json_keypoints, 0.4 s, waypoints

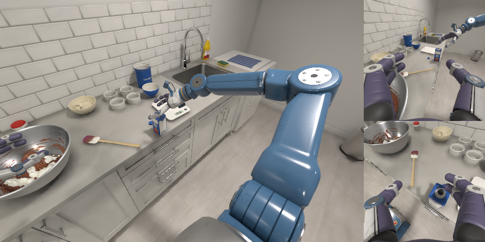R 602 -349 196, 65 51 -57, 61 -79 -1, 87, tips 0 -55 146, 12 49 147, -12 49 147. L 606 64 282, 35 -93 -13, -93 -35 -2, 86, tips 0 55 146, 12 -49 147, -12 -49 147. Camera 139 -59 614, 52 -52 -68, -70 -72 1
{"right": {"points": [523.9, -410.0, 263.9, 568.8, -306.3, 196.7, 634.5, -391.3, 195.2], "thumb": [0.0, -55.4, 146.2], "index": [11.5, 49.1, 146.6], "middle": [-11.5, 49.1, 146.5]}, "left": {"points": [563.6, 174.6, 297.9, 556.6, 44.7, 280.7, 655.6, 82.3, 283.0], "thumb": [0.0, 54.5, 145.9], "index": [11.5, -48.5, 146.6], "middle": [-11.5, -48.5, 146.6]}}

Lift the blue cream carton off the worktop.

{"right": {"points": [524.4, -399.2, 267.9, 577.7, -316.0, 181.4, 619.7, -413.5, 178.8], "thumb": [0.0, -52.3, 145.7], "index": [11.5, 51.1, 146.6], "middle": [-11.5, 51.1, 146.5]}, "left": {"points": [584.9, 117.0, 225.0, 570.4, -10.6, 206.5, 665.1, 16.6, 207.6], "thumb": [0.0, 50.9, 145.8], "index": [11.5, -48.3, 146.7], "middle": [-11.5, -48.3, 146.7]}}
